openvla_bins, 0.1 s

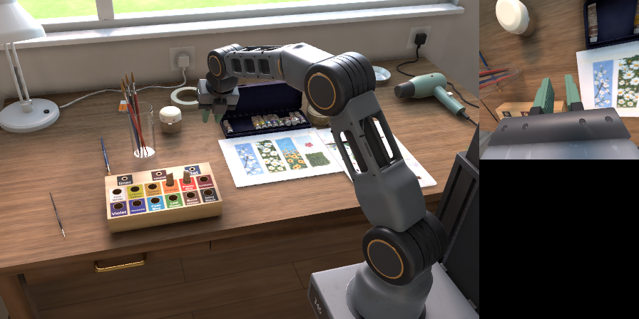R -74 -117 1258, -24 58 78, 95 0 30, 22. Base. Camera 794, 3 -79 -61

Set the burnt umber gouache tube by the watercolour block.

135 123 147 122 125 130 60 128 128 128
